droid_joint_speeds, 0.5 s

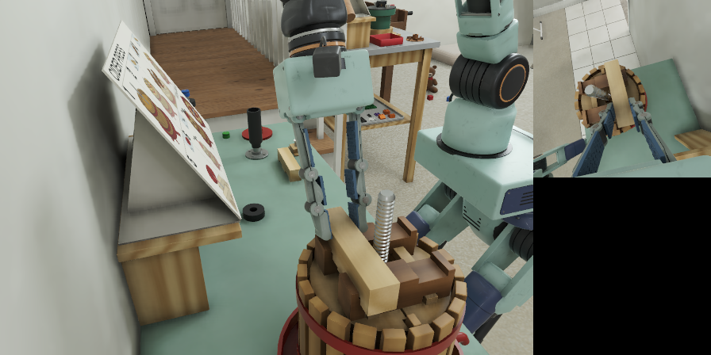R joints -14 20 12 92 20 60 106, 482 309 1037, 0 40 -91, 100 0 0, 31. Torso joints 288. Base. Camera 649 666 1317, -19 -84 -50, -97 25 -5

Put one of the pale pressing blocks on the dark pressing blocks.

[0.00, 0.00, 0.00, 0.00, 0.00, 0.00, 0.00, 0.59, 0.000, 0.000, 0.000, 0.000]
